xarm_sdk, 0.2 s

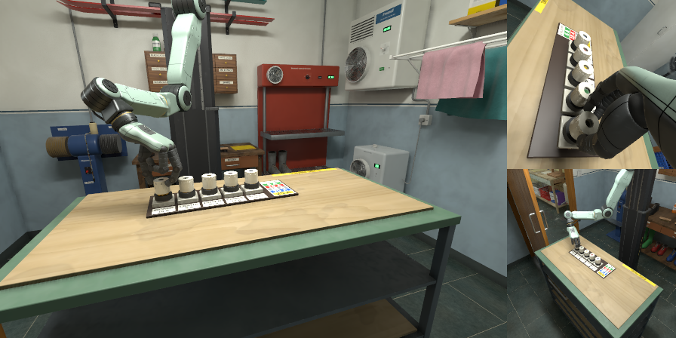R 535 -164 92, 0 0 -100, 41 91 0, 37, tips 19 26 149, 31 83 150, 8 81 150, -14 49 80. Base. Camera 1236 -121 300, -91 31 -27, 32 95 -2
arm.set_servo_cartesian([534.9, -163.7, 92.1, -179.8, 0.0, 156.0])
arm.set_gripper_position(274)
arm.move_thumb(18.8, 25.7, 148.6)
arm.move_index(31.0, 83.1, 149.7)
arm.move_middle(7.9, 80.9, 150.0)
arm.move_ring(-13.6, 48.7, 79.8)
base.move(0.0, 0.0, 0.0)

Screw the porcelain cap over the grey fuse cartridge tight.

arm.set_servo_cartesian([534.1, -164.4, 92.1, -179.8, 0.0, 142.6])
arm.set_gripper_position(144)
arm.move_thumb(20.3, 40.1, 146.2)
arm.move_index(30.0, 78.6, 148.7)
arm.move_middle(7.9, 76.7, 148.0)
arm.move_ring(-13.6, 48.7, 76.3)
base.move(-0.1, 0.0, 0.0)
